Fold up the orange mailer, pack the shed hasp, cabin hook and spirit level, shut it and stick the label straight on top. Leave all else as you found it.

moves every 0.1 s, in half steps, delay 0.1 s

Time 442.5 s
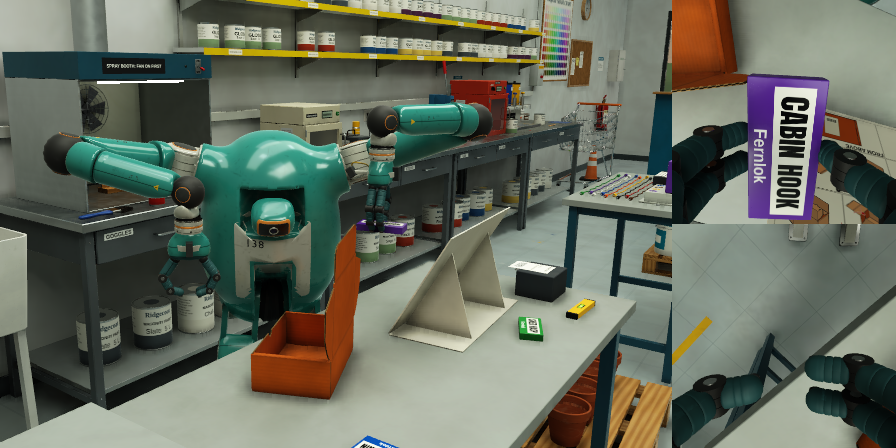C514 R419628610497600500597502525026t500478630i512521631m488521631e349551626 L525590636500600500532500595044t500531645i512470646m488470646e585535680

B494468514
B493466516
B492465516
B493465516
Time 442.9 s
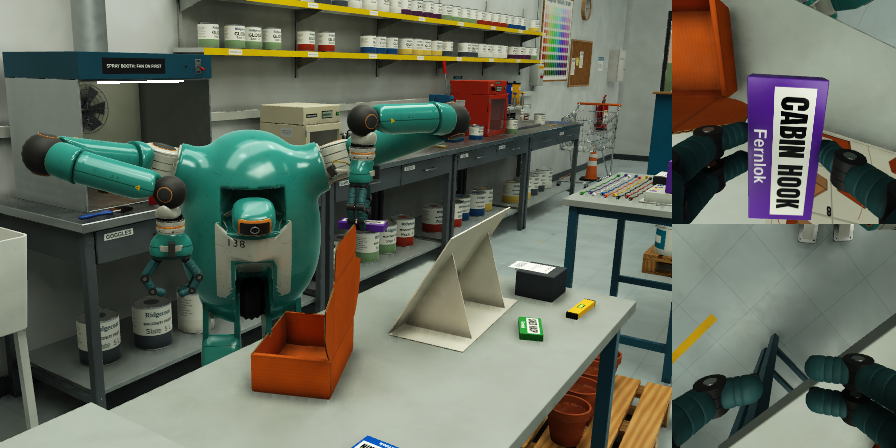C514 R409628609497600500596502530026t500478630i512521631m488521631e338551622 L514590640500600500527500596044t500531645i512470646m488470646e572535687

B493466515
B493468515
B494471514
B495474512
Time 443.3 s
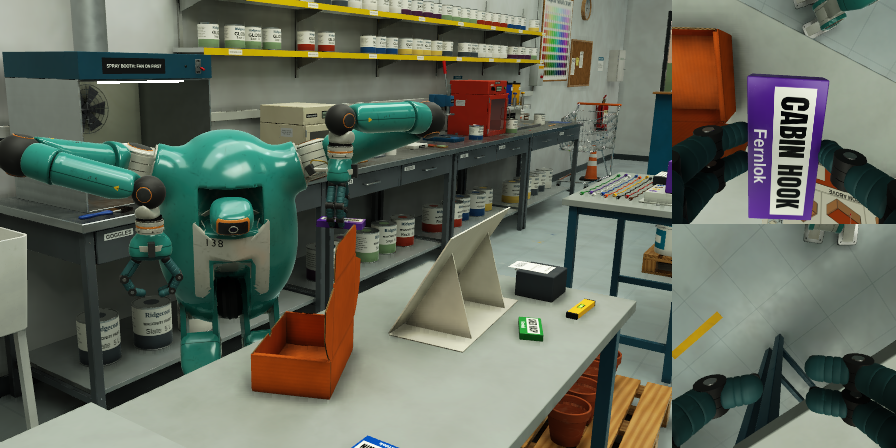C514 R398628608498600500594502534026t500478630i512521631m488521631e327551617 L501590644500600500523500597044t500531645i512470646m488470646e557535694

B496479509
B497484507
B497490505
B498495503
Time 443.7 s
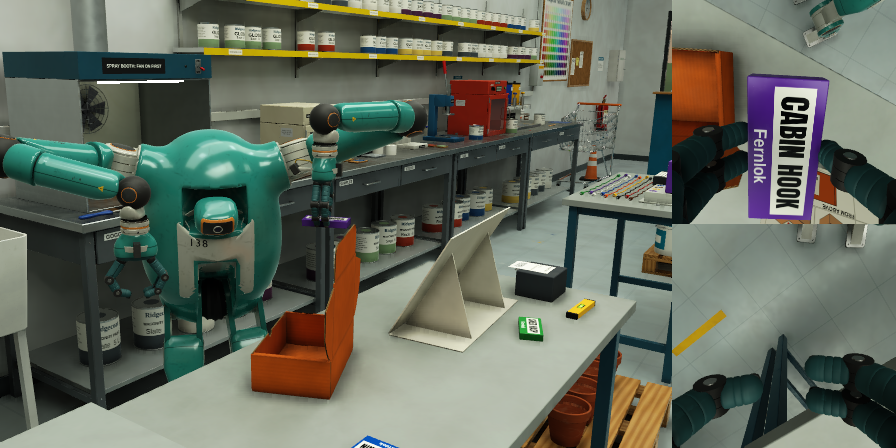C514 R391628607498600500593502537026t500478630i512521631m488521631e320551614 L493590646500600500520500598044t500531645i512470646m488470646e548535697

hold
hold
hold
hold
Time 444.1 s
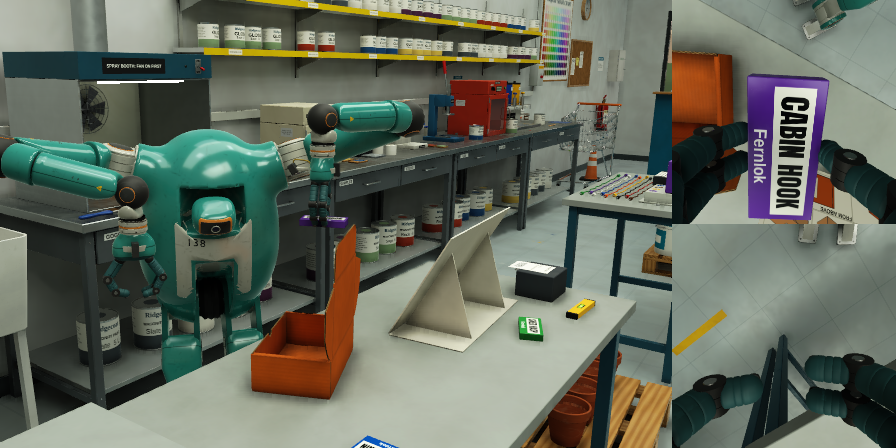C514 R391628607498600500593502537026t500478630i512521631m488521631e319551614 L492590647500600500519500598044t500531645i512470646m488470646e546535698

hold
L491522462
L483544423
L481552408500502500500
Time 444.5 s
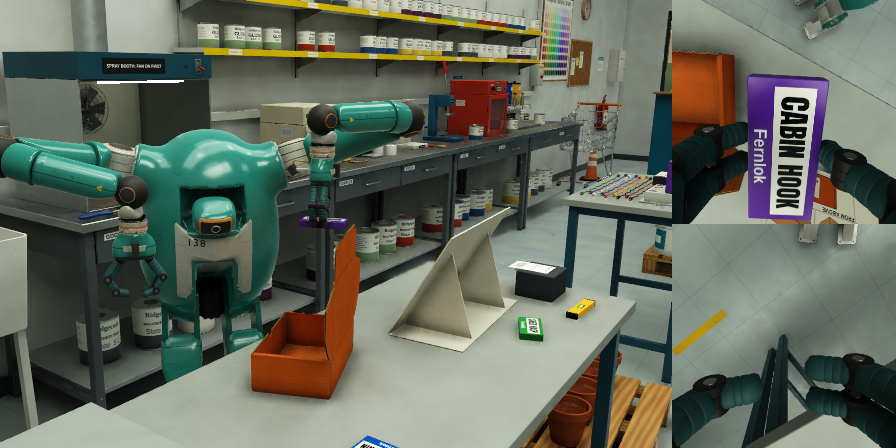C514 R391628607498600499593502537026t500478630i512521631m488521631e319551614 L492591644500600500519500598044t500531645i512470646m488470646e546536695

L481552408
L483550410
L485548409e466520427
L488546408
